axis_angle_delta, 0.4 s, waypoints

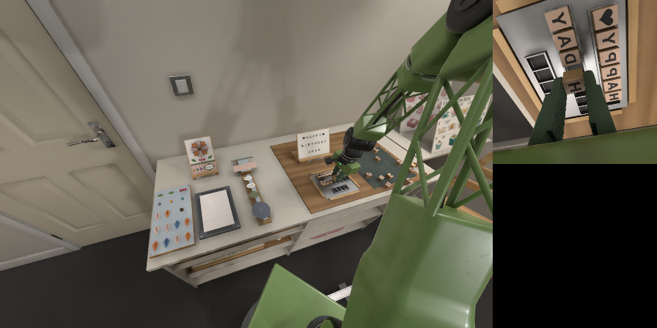R 668 126 50, 1 -1 -100, 67 74 0, 23. Base. Camera 9 236 687, 59 36 -73, 52 -85 0

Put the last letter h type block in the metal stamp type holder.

position: -0.1 0.1 -1.3; rotation: -0.63 -0.77 0.04 2.2; gripper: 0.0
base: 0.0 0.0 0.0
